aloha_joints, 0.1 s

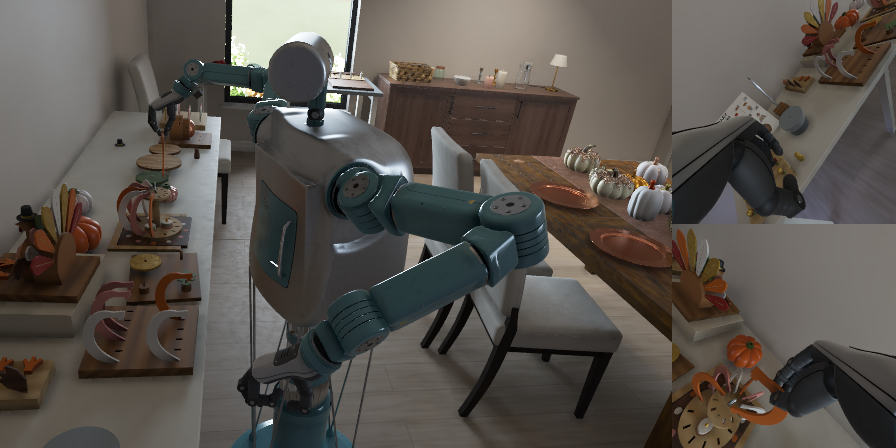R joints 77 125 -80 83 123 -55 -36, 202 -718 357, 4 0 -100, 97 -23 4, 1, tips 15 38 124, 24 54 125, 6 53 125. L joints 53 114 -68 118 124 -38 -46, 318 453 282, 0 0 -100, -82 57 0, 20, tips 17 -22 106, 17 -71 108, 6 -44 74. Torso joints 385. Base. Camera 601 1005 907, -49 -76 -43, -86 49 11
[0.918, 1.984, -1.182, 2.065, 2.167, -0.666, -0.797, 0.21, 0.017, -0.022, 0.106, 0.017, -0.071, 0.108, 0.006, -0.044, 0.074, 1.344, 2.190, -1.390, 1.444, 2.140, -0.953, -0.630, 0.01, 0.015, 0.038, 0.124, 0.024, 0.054, 0.125, 0.006, 0.053, 0.125, 0.385, 0.000, 0.000, 0.000]

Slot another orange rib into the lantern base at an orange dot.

[0.917, 1.984, -1.180, 2.066, 2.165, -0.667, -0.794, 0.21, 0.017, -0.022, 0.106, 0.017, -0.071, 0.108, 0.006, -0.043, 0.074, 1.356, 2.040, -1.402, 1.131, 2.141, -0.986, -0.704, 0.00, 0.016, 0.047, 0.121, 0.023, 0.050, 0.124, 0.006, 0.048, 0.123, 0.385, 0.000, 0.000, 0.000]
